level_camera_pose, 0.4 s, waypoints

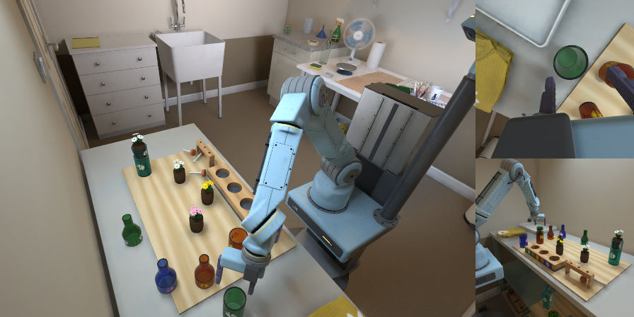R 65 637 294, -10 94 -33, -96 0 28, 72. Base. Camera 762, 4 62 78, 100 -6 0
R516659323490594467404500528072 B500500500

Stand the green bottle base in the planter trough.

R515673318489593466405500530072
